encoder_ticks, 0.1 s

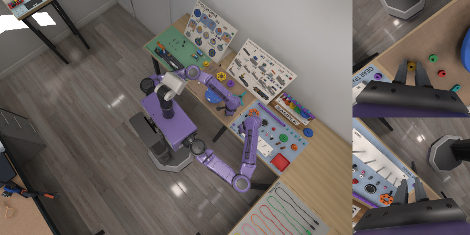R joints 95 83 94 125 -44 -119 21, 399 -330 137, 0 0 -100, -88 48 0, 21. L joints 103 -17 61 65 -40 -79 56, 455 -152 15, 0 0 -100, 63 77 0, 24. Torso joints 701. Base. Camera -97 -330 1374, 16 27 -95, 80 -60 -4
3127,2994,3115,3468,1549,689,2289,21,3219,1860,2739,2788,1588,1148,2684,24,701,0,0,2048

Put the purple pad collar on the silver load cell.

3122,2984,3110,3466,1535,702,2305,21,3229,1863,2744,2792,1596,1140,2686,14,701,0,0,2048
